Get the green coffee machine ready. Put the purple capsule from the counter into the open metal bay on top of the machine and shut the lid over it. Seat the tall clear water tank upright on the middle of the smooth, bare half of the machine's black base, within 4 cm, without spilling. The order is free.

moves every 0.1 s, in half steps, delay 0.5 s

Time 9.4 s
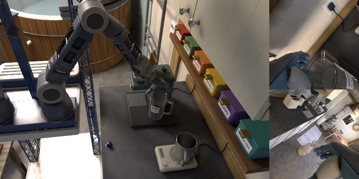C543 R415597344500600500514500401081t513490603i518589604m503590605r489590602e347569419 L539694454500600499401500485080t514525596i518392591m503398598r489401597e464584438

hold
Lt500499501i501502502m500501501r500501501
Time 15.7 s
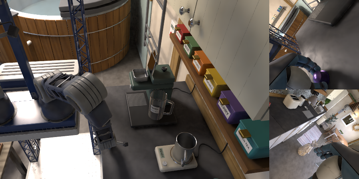C543 R415597344500600500514500401081t513490603i518589604m503590605r489590602e347569419 L477739404500600500516500401024t513482605i520445606m505444606r491466555e468613366

L516414538500512500500r500500498e470420571
L522414553500512500500i499506499m500506498r500500498e463424574
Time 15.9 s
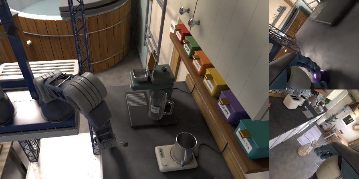C543 R415597344500600500514500401081t513490603i518589604m503590605r489590602e347569419 L477738404500600500516500401023t513480604i520444605m506444605r491466554e468613366

L527414561500510500500e461430578
L529416566500510500500t500488498r500499498
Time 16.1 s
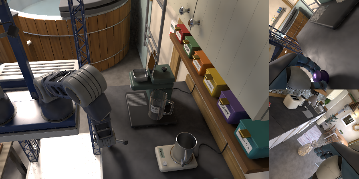C543 R415597344500600500514500401081t513490603i518589604m503590605r489590602e347569419 L477733405500600500514500401022t513479604i520445605m506444605r491466553e467608369

L529418568500512500500
L529418568500512500500
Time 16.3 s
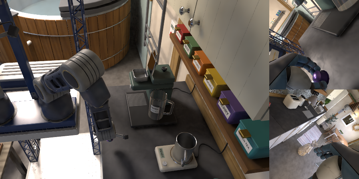C543 R415597344500600500514500401081t513490603i518589604m503590605r489590602e347569419 L479724407500600500510500400022t513480604i520445605m505445605r491466552e465600377

L529418566500512500500r500499498
L529418566502512500500
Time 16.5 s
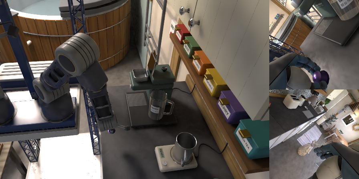C543 R415597344500600500514500401081t513490603i518589604m503590605r489590602e347569419 L481715413500600500505500400022t513480604i520445605m505445605r491466551e461591385

L529420568502512498500
L530422570500512498500
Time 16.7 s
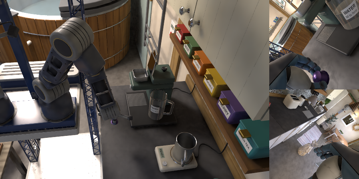C543 R415597344500600500514500401081t513490603i518589604m503590605r489590602e347569419 L485706420500600499502499400022t513480604i519445605m505445605r491465550e457584394

L536432577500514500500
L539446585500516500500
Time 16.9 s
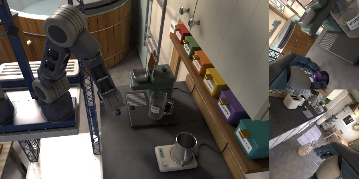C543 R415597344500600500514500401081t513490603i518589604m503590605r489590602e347569419 L488697428500600499497499400022t513480605i519446605m505445605r491465549e451578403

L542464591500522500500
L543480596500530500500
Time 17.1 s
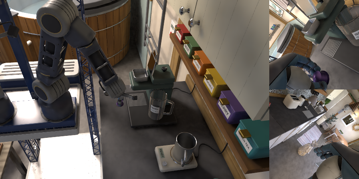C543 R415597344500600500514500401081t513490603i518589604m503590605r489590602e347569419 L491688435499600500492500400022t513480605i519446605m505445605r491464548e444574411

L543496598500532498500
L543504598502530498500
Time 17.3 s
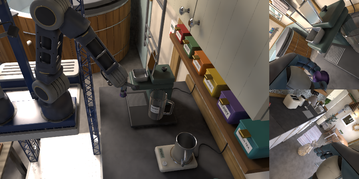C543 R415597344500600500514500401081t513490603i518589604m503590605r489590602e347569419 L495680442500600500488500401022t513480605i519446605m505445605r491464547e437572417

L542508591502526500500
L537508581500524500500
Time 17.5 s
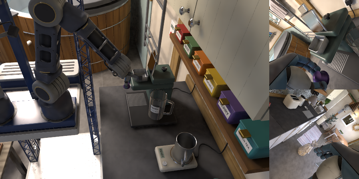C543 R415597344500600500514500401081t513490603i518589604m503590605r489590602e347569419 L499674452500600499481499402022t513480605i519446605m505445605r491464547e435571420

L527504559500518498500
L516502538500512498500
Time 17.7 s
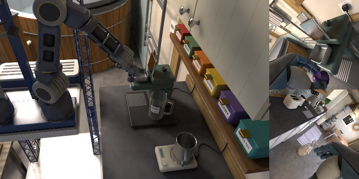C543 R415597344500600500514500401081t513490603i518589604m503590605r489590602e347569419 L504673462500600499469499405022t513480605i519446605m505445605r491464547e436571422

L508500519
hold
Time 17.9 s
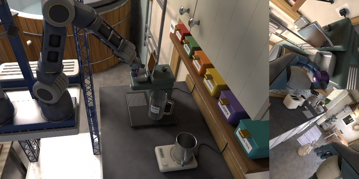C543 R415597344500600500514500401081t513490603i518589604m503590605r489590602e347569419 L509674473500600500459500409022t513480605i519446605m505445605r491464547e441572424

hold
hold
